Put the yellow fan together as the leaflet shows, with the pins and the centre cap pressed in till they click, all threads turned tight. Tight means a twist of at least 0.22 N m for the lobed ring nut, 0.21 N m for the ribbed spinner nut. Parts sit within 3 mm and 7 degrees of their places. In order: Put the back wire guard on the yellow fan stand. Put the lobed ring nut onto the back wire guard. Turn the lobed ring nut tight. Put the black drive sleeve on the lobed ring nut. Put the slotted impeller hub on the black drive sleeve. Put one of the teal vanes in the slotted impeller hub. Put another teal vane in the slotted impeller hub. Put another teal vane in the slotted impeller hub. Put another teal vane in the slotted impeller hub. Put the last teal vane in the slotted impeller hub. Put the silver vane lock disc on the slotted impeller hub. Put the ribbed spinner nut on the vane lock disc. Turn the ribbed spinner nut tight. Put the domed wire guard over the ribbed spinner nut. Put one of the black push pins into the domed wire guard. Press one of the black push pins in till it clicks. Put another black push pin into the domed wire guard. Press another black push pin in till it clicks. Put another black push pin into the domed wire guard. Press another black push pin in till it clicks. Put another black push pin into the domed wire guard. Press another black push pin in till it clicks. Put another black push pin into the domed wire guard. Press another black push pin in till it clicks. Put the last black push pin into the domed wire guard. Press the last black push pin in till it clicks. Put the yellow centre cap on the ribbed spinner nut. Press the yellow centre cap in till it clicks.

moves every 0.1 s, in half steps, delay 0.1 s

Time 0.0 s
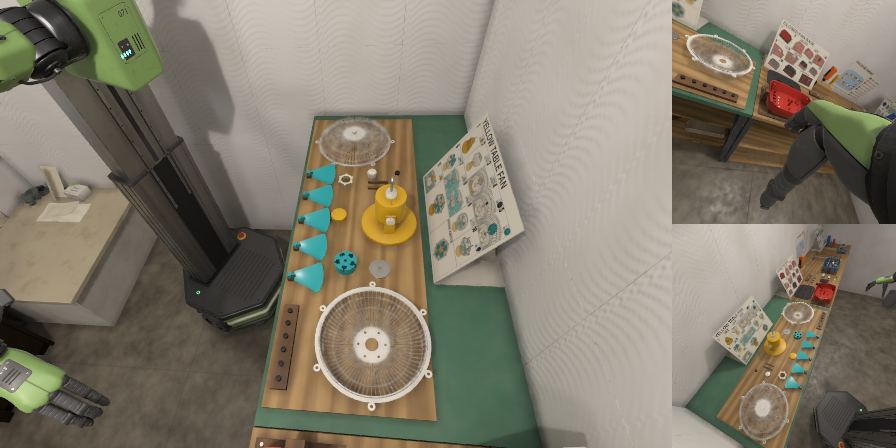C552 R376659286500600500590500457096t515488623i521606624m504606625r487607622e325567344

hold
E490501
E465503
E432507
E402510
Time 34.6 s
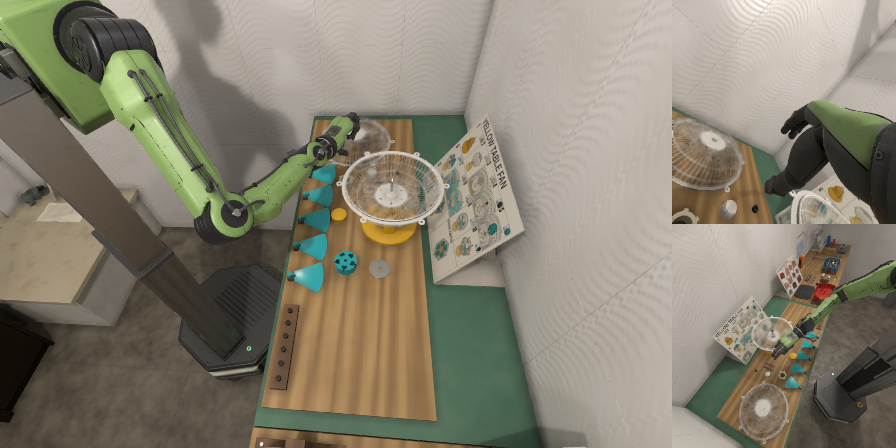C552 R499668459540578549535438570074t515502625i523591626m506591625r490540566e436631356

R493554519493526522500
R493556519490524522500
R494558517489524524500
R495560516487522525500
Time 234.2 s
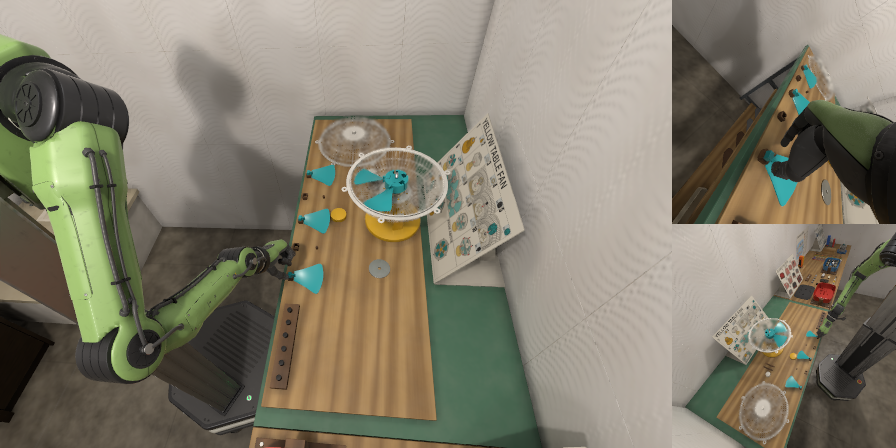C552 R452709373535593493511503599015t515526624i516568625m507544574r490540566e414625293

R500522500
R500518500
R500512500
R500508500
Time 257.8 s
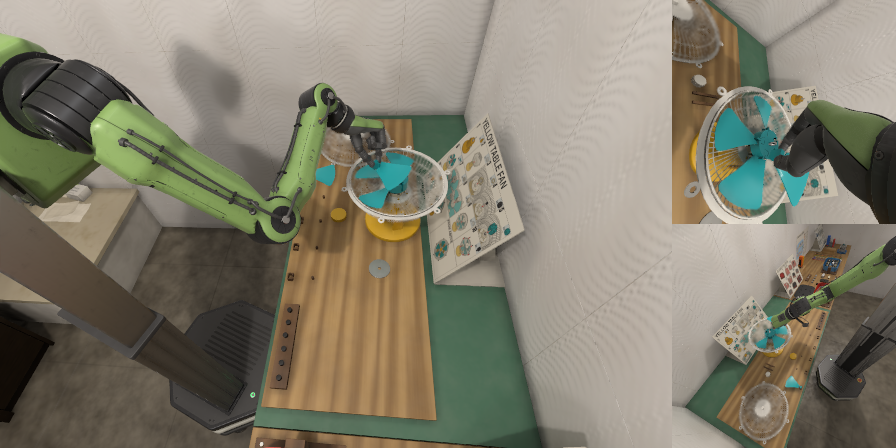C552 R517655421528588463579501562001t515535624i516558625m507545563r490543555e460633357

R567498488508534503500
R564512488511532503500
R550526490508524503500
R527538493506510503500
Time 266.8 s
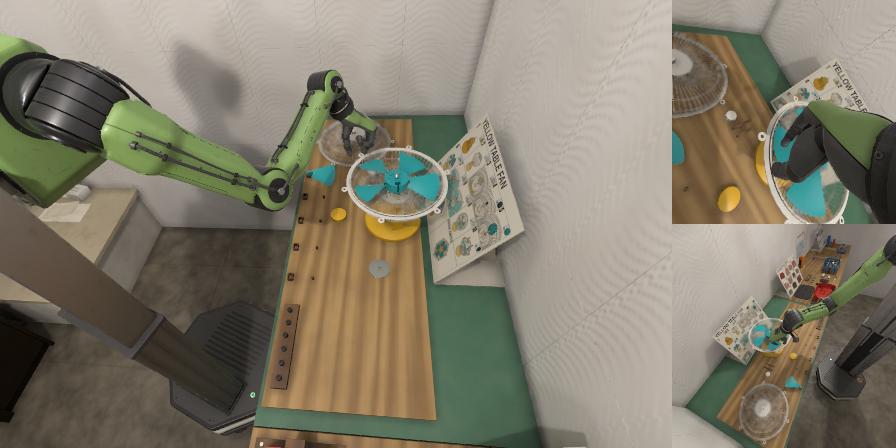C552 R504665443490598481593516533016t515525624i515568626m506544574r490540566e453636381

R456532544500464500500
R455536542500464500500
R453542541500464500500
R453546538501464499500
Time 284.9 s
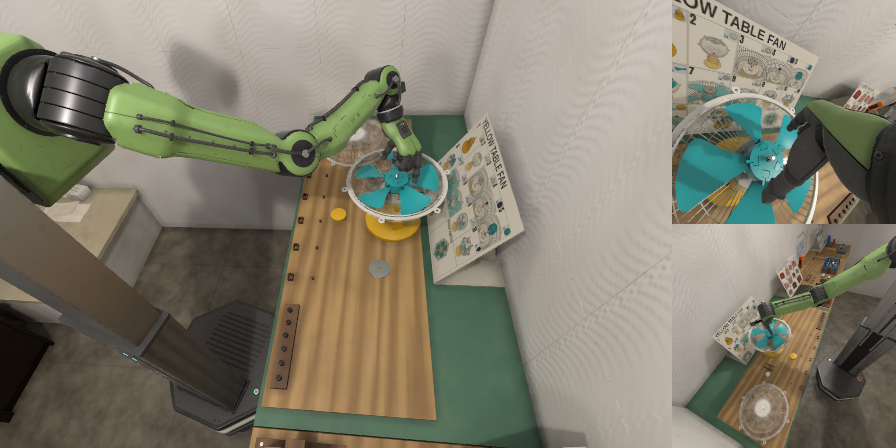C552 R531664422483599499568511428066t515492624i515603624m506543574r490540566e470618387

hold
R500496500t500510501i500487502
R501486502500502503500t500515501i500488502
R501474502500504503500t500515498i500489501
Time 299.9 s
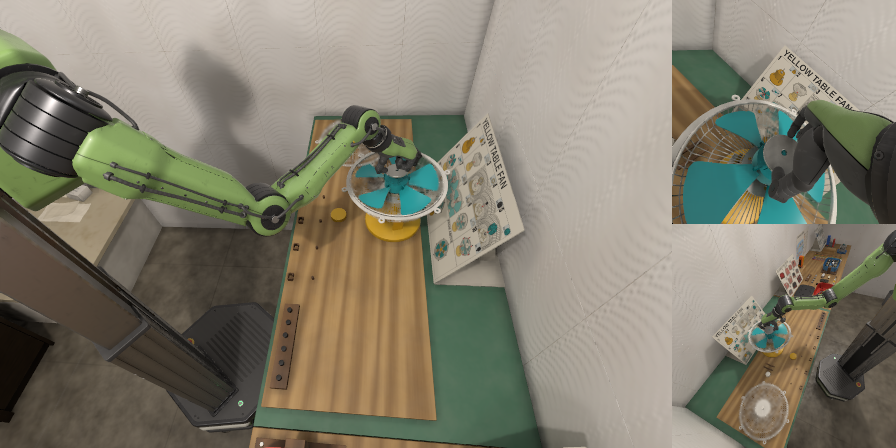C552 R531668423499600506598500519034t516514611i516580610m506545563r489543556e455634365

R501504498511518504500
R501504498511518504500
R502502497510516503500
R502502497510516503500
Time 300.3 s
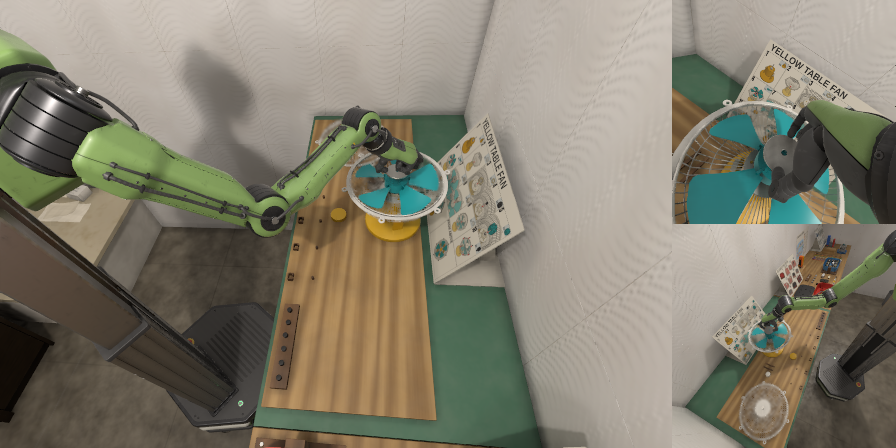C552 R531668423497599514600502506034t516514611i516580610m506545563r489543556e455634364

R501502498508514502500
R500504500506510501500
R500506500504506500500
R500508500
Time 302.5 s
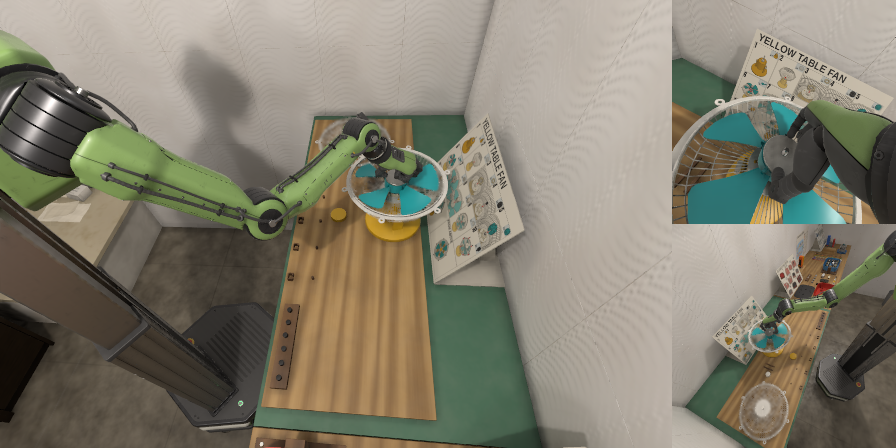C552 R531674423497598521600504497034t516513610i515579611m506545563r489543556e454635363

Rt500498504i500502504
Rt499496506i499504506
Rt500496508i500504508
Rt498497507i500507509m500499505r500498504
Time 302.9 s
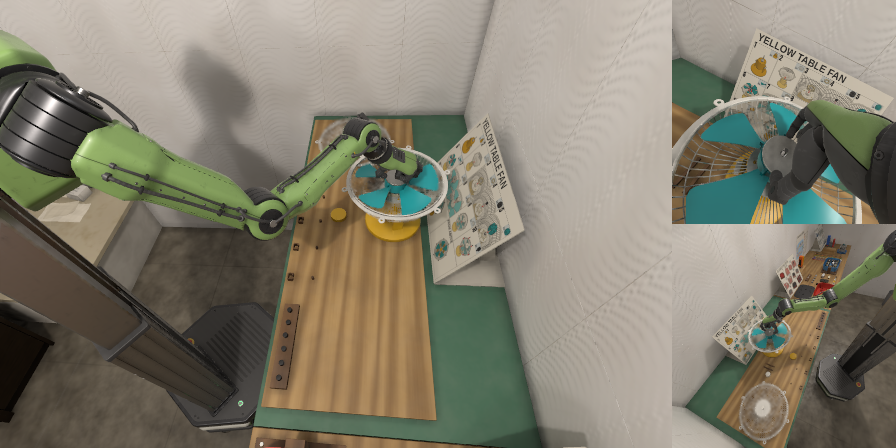C552 R531674423497598521600504497038t516509615i515581615m506545563r489543556e454635363

Rt498499505i500509507m500500506r501497506
Rt496499503i500509505m500500506r501498508
Rt498499501i500504501m500500506
R500498504t502499499i500499499m500499505r500500504
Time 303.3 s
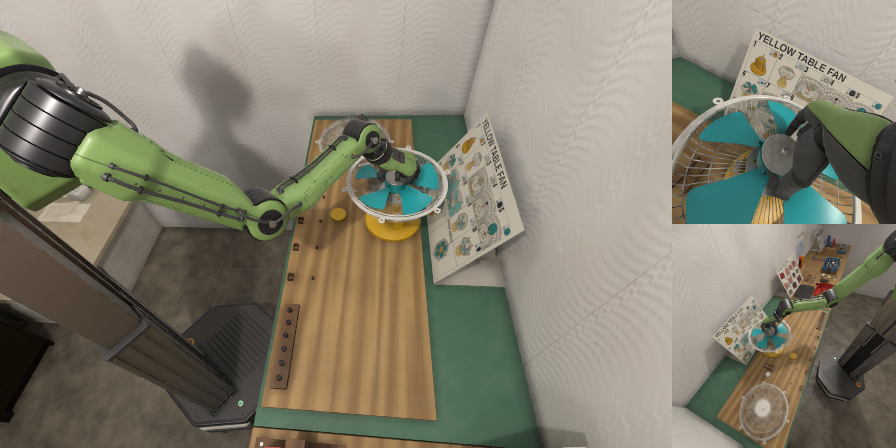C552 R531674422497598521600504497045t514507621i515589623m506545569r490540561e454635363

R496488502t500500499i500497498
R497476501t502500499m500499502r500500502
R500468500498502499500i500499499
R500464500
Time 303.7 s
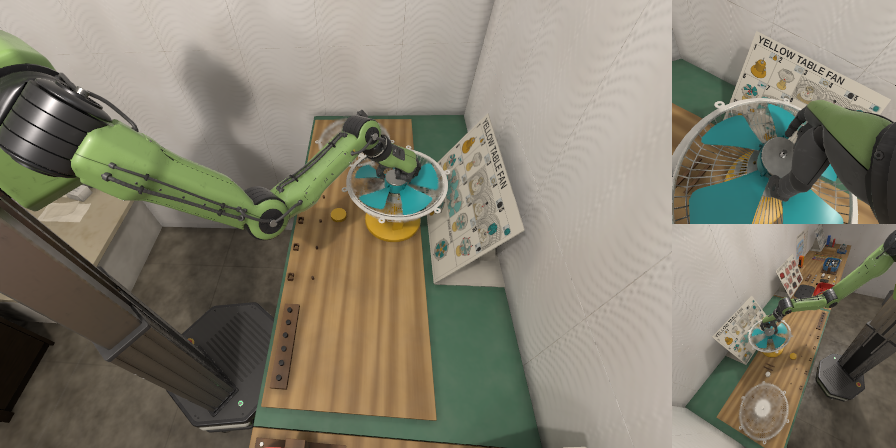C552 R531671423497598521600504496043t514507620i515587621m506543574r490540566e454635363

R500468500
R500476500
R500486500
hold
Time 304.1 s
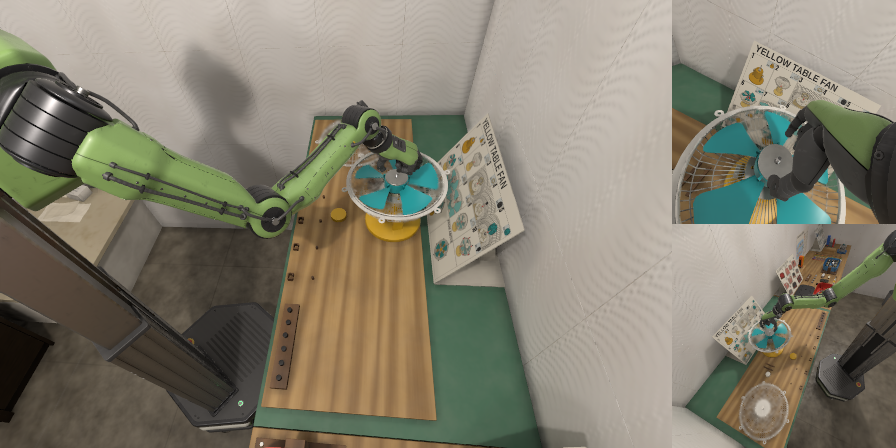C552 R531665423498598521600503496044t515507620i515587621m506543574r490540566e455634363

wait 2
Rt500499500i500501501m500500501
Rt501495502i501506503m499501512r500499505
Rt501489504i503511504m498510532r499501525
Rt500485503i505514503m498538547r498527550
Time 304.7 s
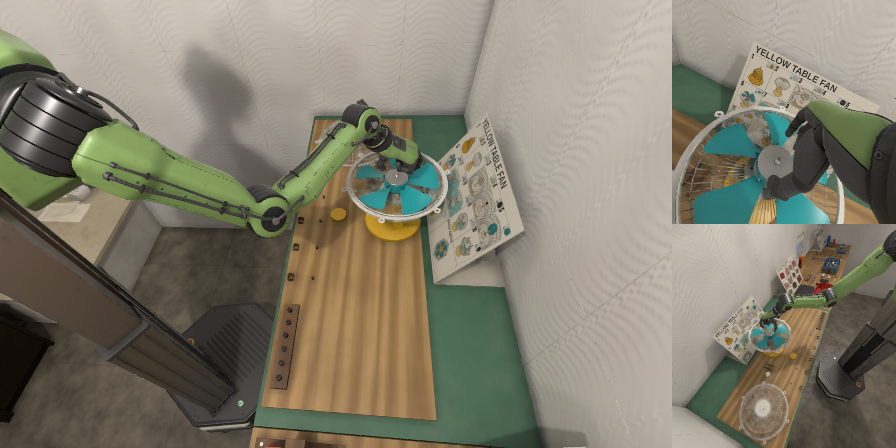C552 R531665423498598520600503496044t515506620i515588622m506543575r490540566e455634363

Rt501488501i505512500m498560538r497555550
Rt500492499m499545520r498564529
Rt500496499m500527502r500539507
Rm500512499r500518498
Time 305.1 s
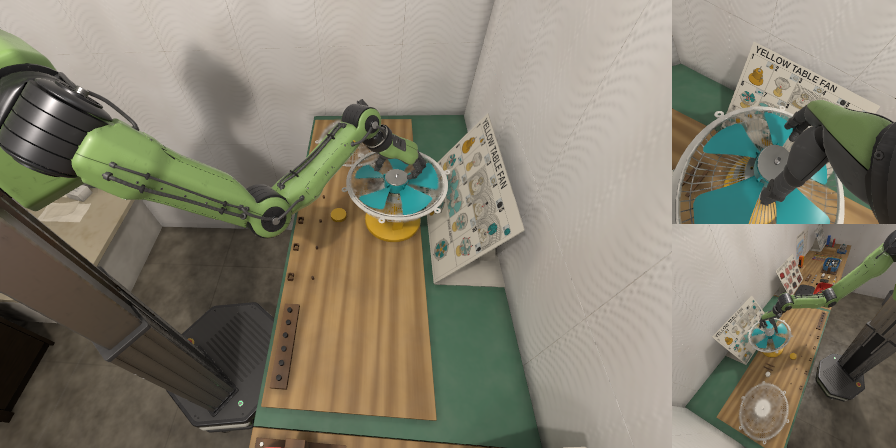C552 R531665423498598520600503496095t516490624i521605624m504595626r487587624e455634363

Rr500507499
R500498500t500509501i500492501m500495500r500498499
R500490500t500517501i500484501m500488500r500489500
R500478500501500498500i500485501m500488500
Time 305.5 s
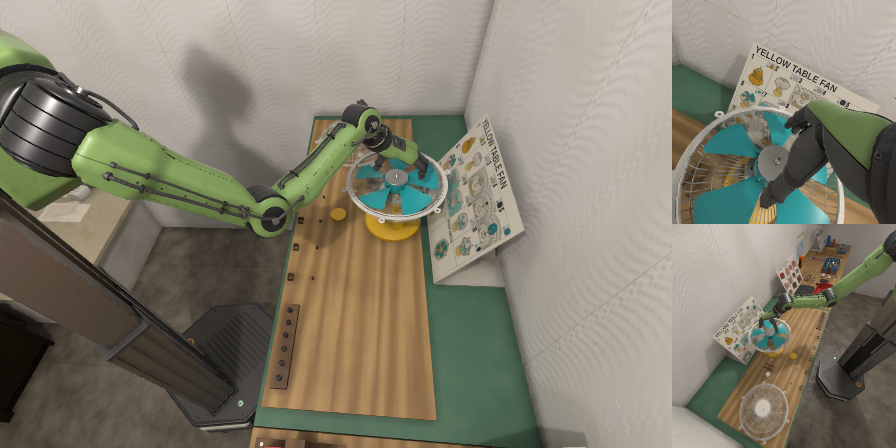C552 R531665423498598520600503496096t515490623i521604625m504604625r488604622e455634363

R500464500500500496500t499513500i500488500m500488500r500488500
R498458499500498496500t499514500i500488500m500488500r500489500
R497464501500498496500t500508500i500488500m500488500r500489500
R497476501t500506500i500495500m500490500r500490500
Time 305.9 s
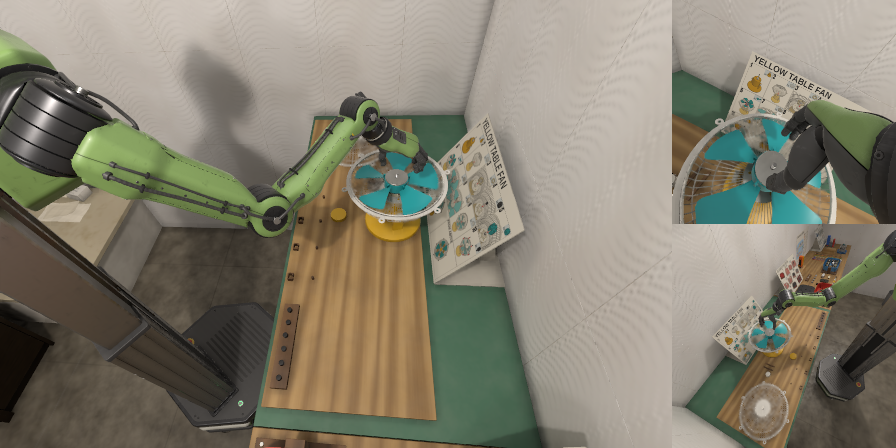C552 R531658423500598521600501496063t515509624i521585625m504588625r488588622e456633363

R499488502501500498500t500503500i500496500m500495500r500495500
Rt500503500i500497500m500499500r500496500
Rt501519497i500488498m500496499
R500500500t501505500i500497500m500498500
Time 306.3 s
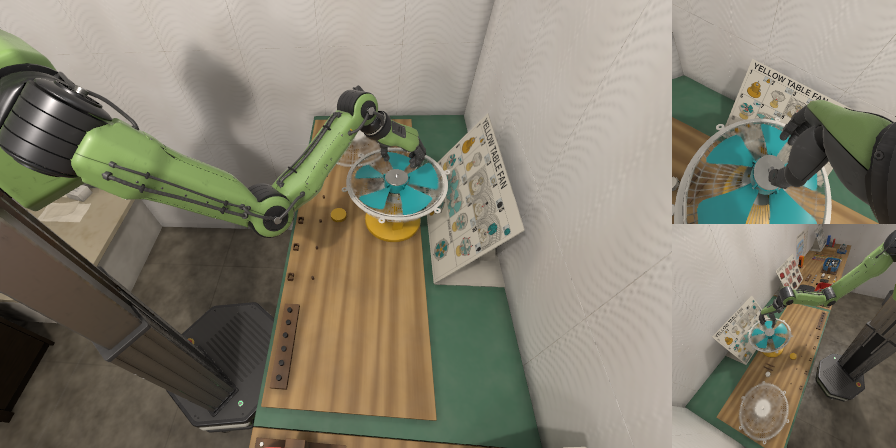C552 R531655423501598521600499496049t515515624i521579625m504579625r488580622e457633363

Rt500498500i500502500m500499500 B500500501
B500500510
B500500526
R498500503 B500500543
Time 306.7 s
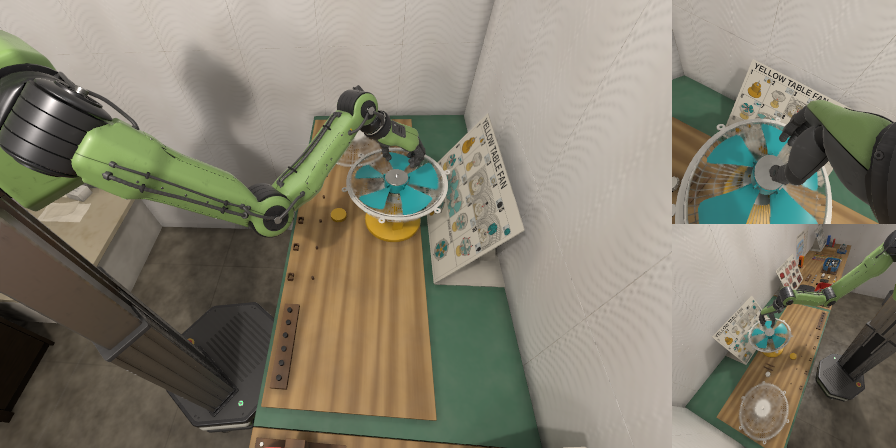C552 R531655423501598521600499497041t515520624i521575625m504577625r488578622e457633364

B500500557
R498500506 B500500564
B500500566
R498500499500500500500 B500500562
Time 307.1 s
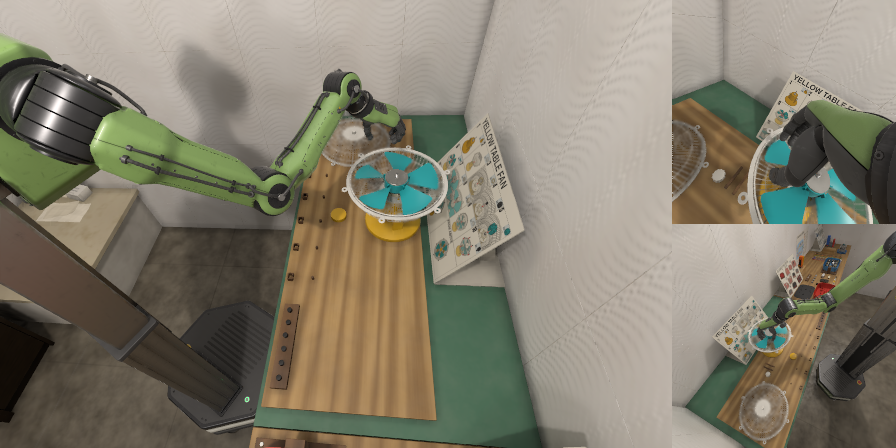C552 R519655450498598521599500513045t515517624i521577625m504577625r488578622e455633379

B500500552
B500500536
R501498499 B500500517
R503500497 B505500506
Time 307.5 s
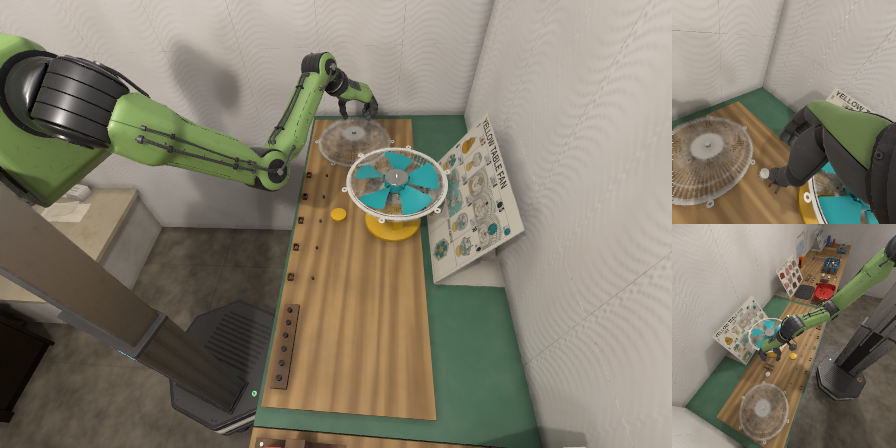C552 R504655473495598521596500527045t515517624i521577625m504577625r488578622e451633394

B517500506
R501502502 B532500513
B545501520
B555501524
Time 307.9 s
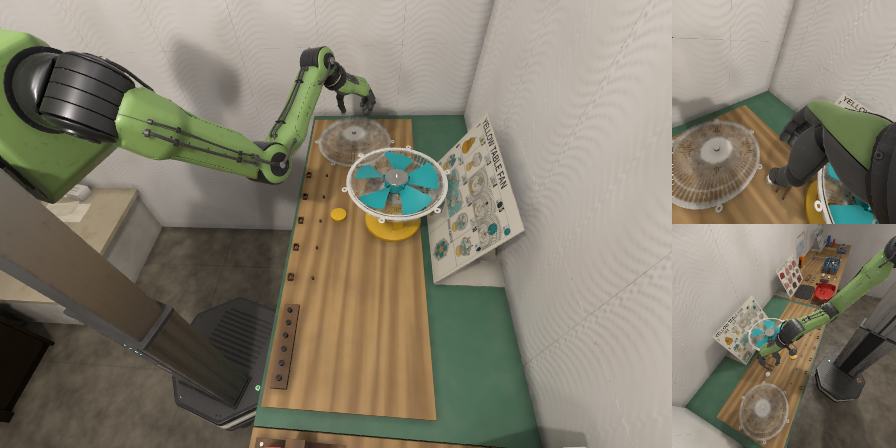C552 R503654482494598521595499530045t515517624i521577625m504577625r488578622e453633402

B559501525
B558501524
B553501523
B544501519
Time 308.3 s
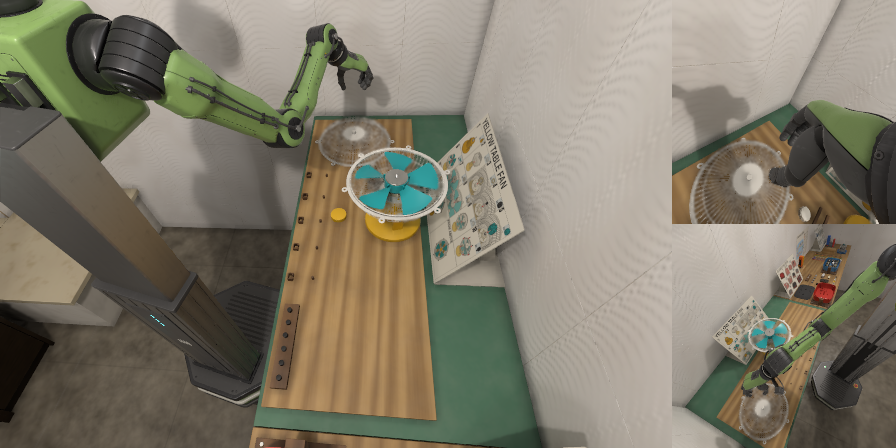C552 R502656517492598520593500537045t515517624i521577625m504577625r488578622e458633431

B530501513
B515500506
hold
hold
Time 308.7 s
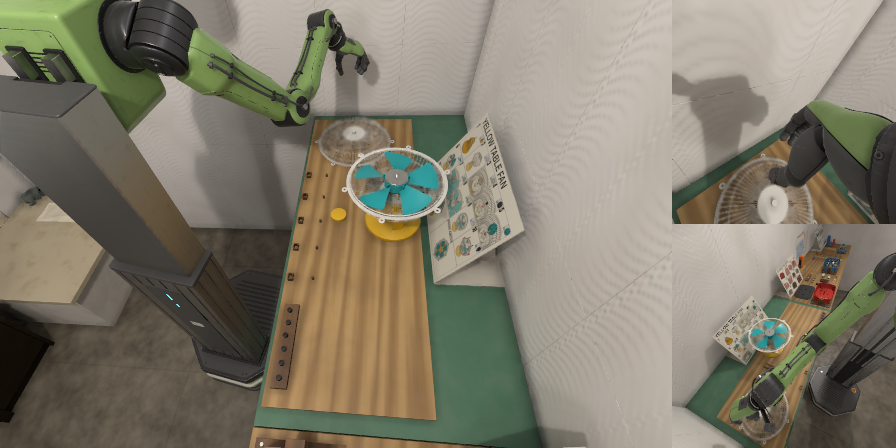C552 R501656537492598519591500541045t515517624i521577625m504577625r488578622e460633449

hold
hold
hold
hold
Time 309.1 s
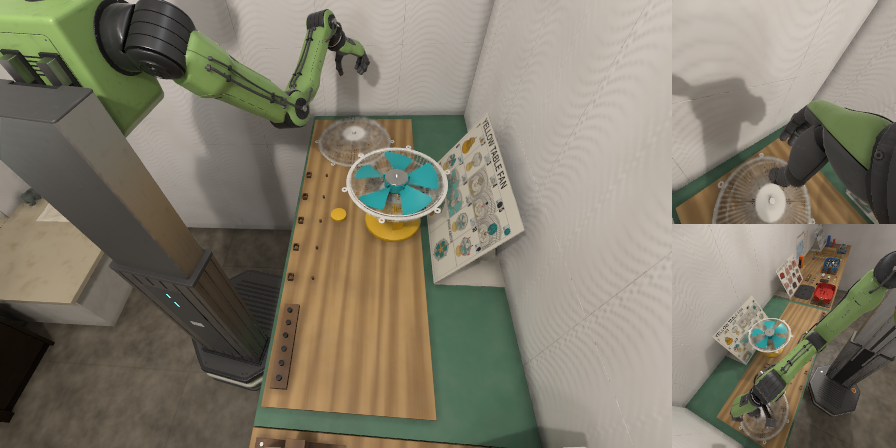C552 R500655534492598520591499541045t515517624i521577625m504577625r488578622e460633448

hold
hold
R504510488499502498500
R510526476496504498500
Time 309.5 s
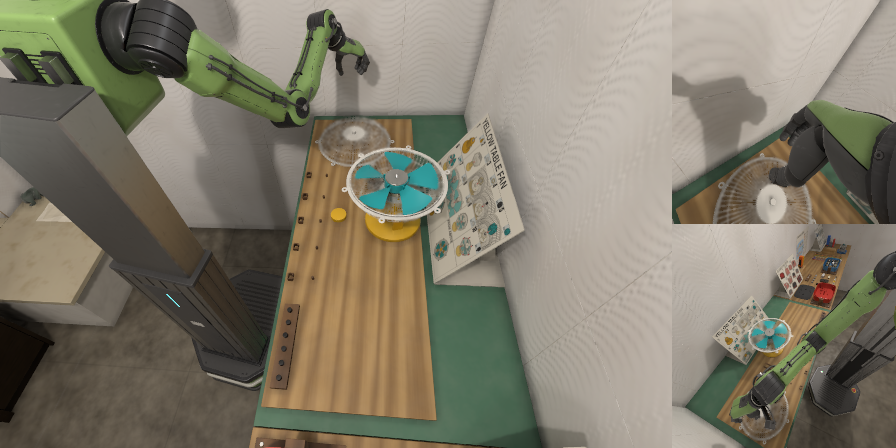C552 R501655535492598520591499541045t515517624i521577625m504577625r488578622e460633448

R518544459493506497500
R523554444493506497500
R525564433492508496500
R526566427492508496500
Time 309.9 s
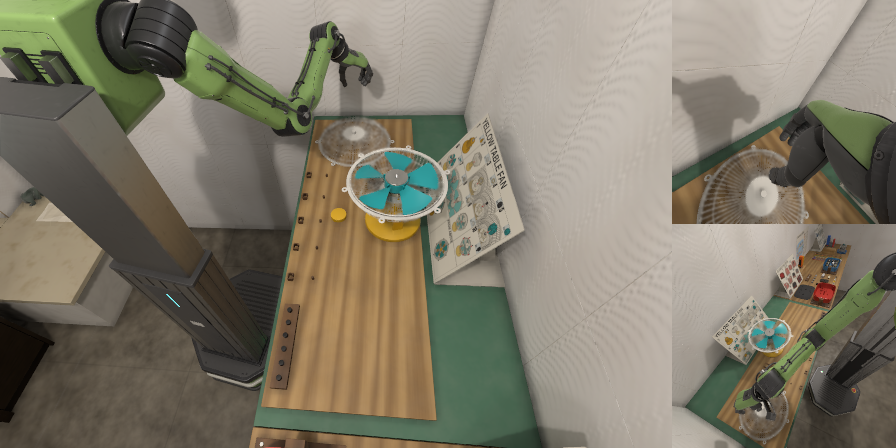C552 R504664527494599516593499538045t515517624i521577625m504577625r488578622e462636441

R525568426492506496500
R525566426492506496500
R525564426492506496500
R524564424492506496500
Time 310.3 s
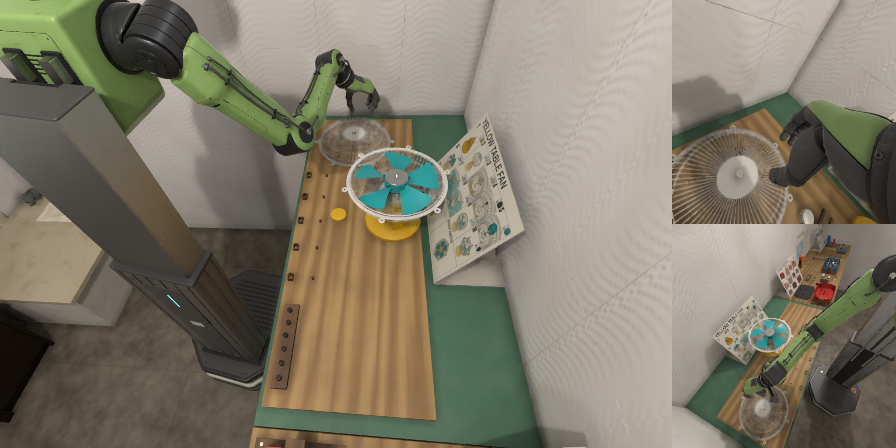C552 R510678511498599511594498533045t515517624i521577625m504577625r488578622e464639427

R521564421492506498500
R520562419492506498500
R519562420492506498500
R517562421494504499500
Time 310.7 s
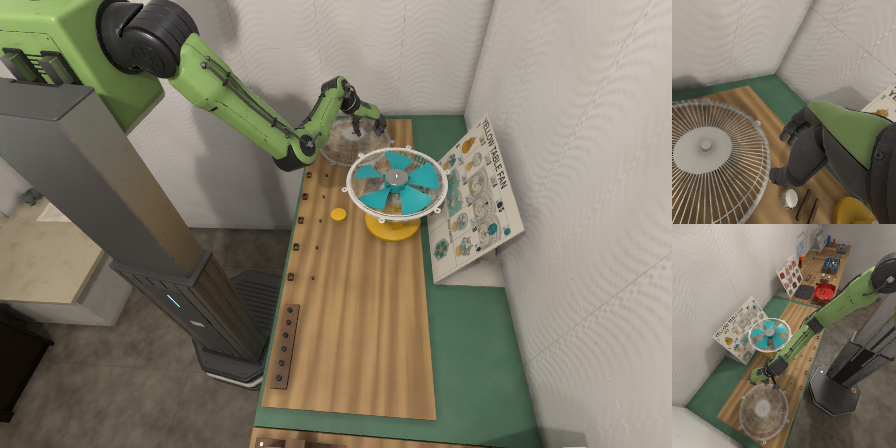C552 R515692494500600505596498529045t515517624i521577625m504577625r488578622e465640414

R511560427496504501500
R507554435496504501500
R502542453497504502500
R500528471
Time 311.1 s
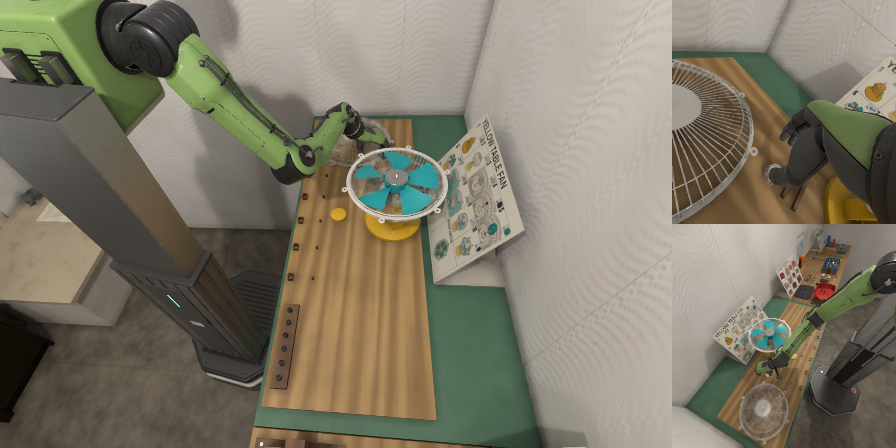C552 R517705478501600501597499526045t515517624i521577625m504577625r488578622e466639404

R498514487
hold
hold
hold
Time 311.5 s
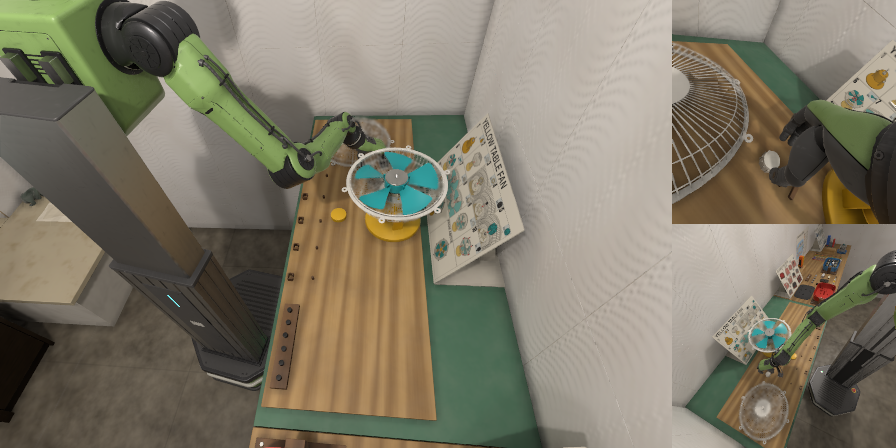C552 R517708474500600500597500525045t515517624i521577625m504577625r488578622e465639402

R499508503500496500500
R499518503498492501500
R498524504498492501500
R499524503500490500500
R500522500500490500500
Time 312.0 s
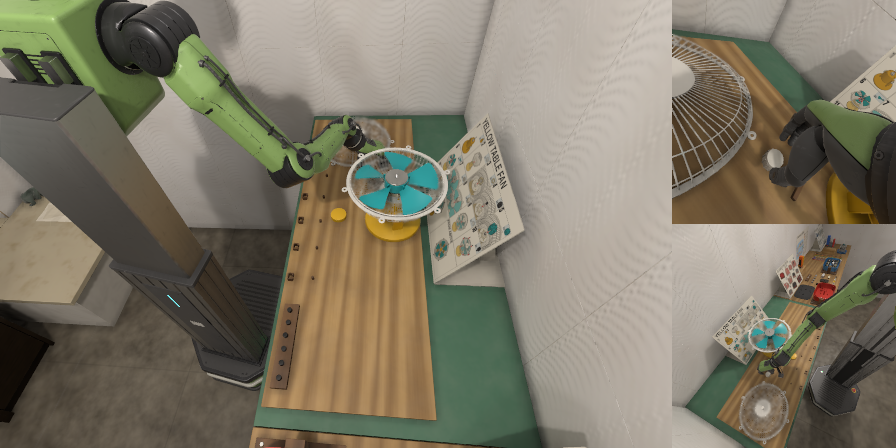C552 R517712475500600500596500529045t515517624i521577625m504577625r488578622e464640403

R500520500500492500500
R500516500500494500500
R498512501500496500500
R498508501
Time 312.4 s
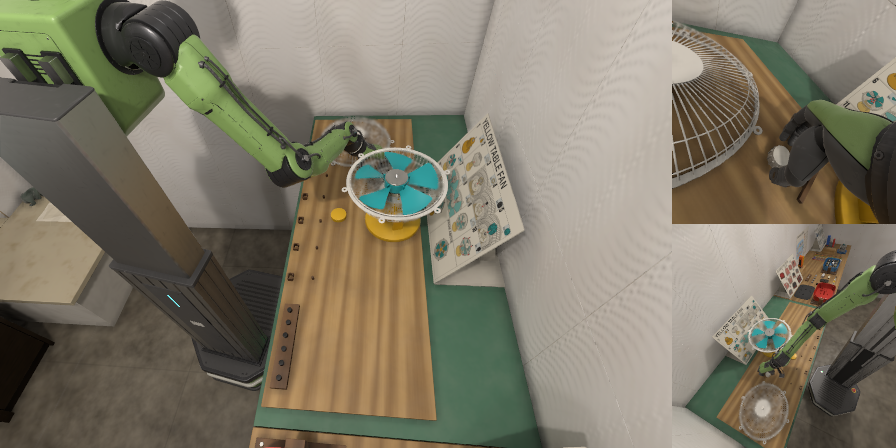C552 R517716475500600500594500534045t515517624i521577625m504577625r488578622e463641404

hold
hold
hold
Rt500504500i500496500m500495500r500495500
hold
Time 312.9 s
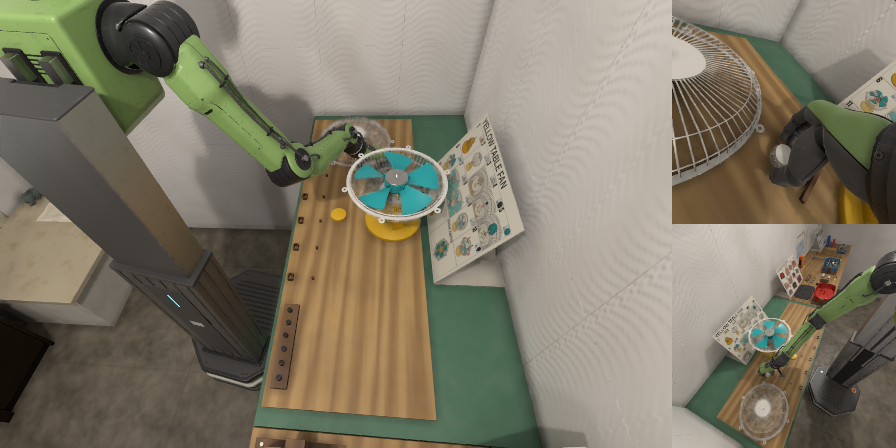C552 R517717475500600500593500536045t515517624i521577625m504577625r488578622e463641405

Rt500504500i500495500m500495500r500495500
Rt500503500i500496500m500495500r500494500
Rt500503500i500496500m500495500r500494500
Rt500503500i500496500m500495500r500494500
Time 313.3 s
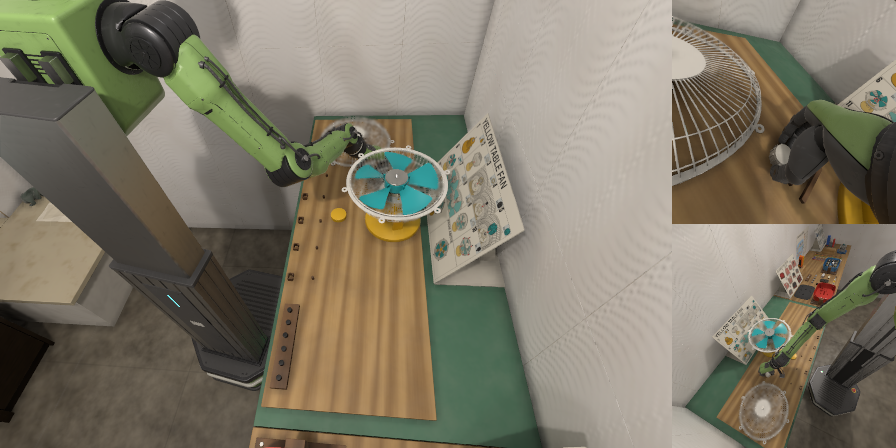C552 R517717475500600500593500536036t515521624i521572625m504572625r488572622e463641405

Rt500503500i500496500m500495500r500494500
Rt500503500i500496500m500495500r500494500
Rt500503500i500496500m500495500r500494500
Rt500499500i500496500m501500500r500494500
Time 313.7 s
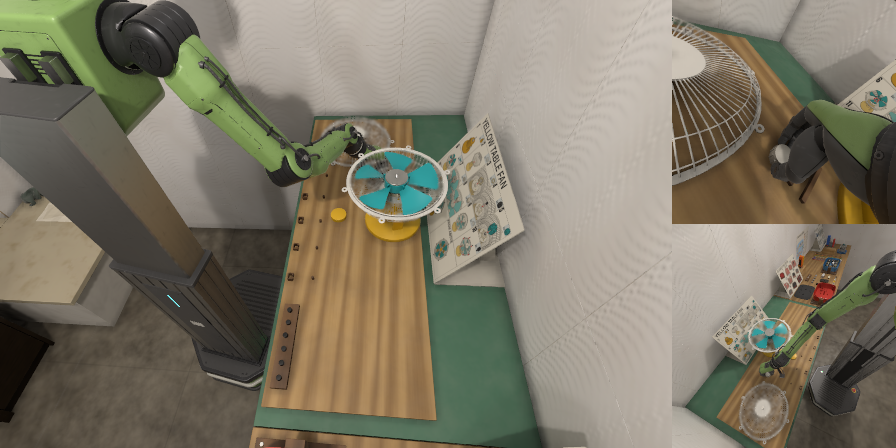C552 R517717475500600500593500536027t515524624i521566625m504565626r488563622e463641405

Ri500495500m500501500r500494500
Rt500507499i500498499m500498499r500499500
Rt501514497i500496498m500495498
Rt501512498i500498499m500496499
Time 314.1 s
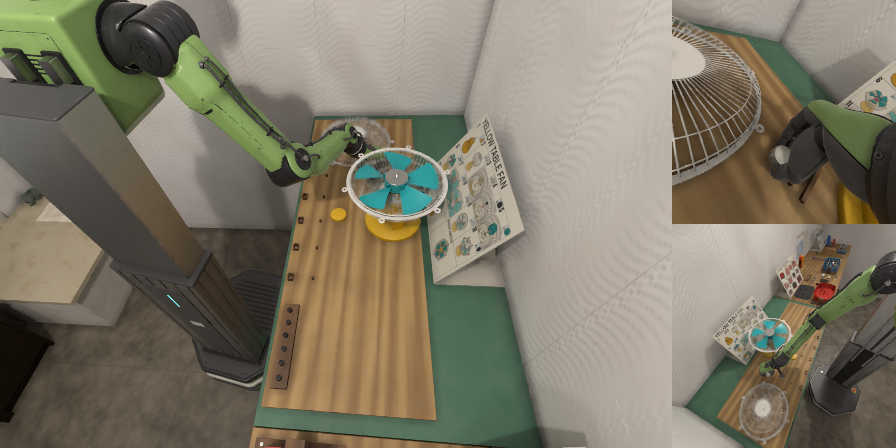C552 R517717475500600500593500536026t515523624i521564625m504565625r488558622e463641405

Rt501508498
Rt501509498i499495499m500496499
R500494500t500511498i499494498m500495498
R500484500500504500500
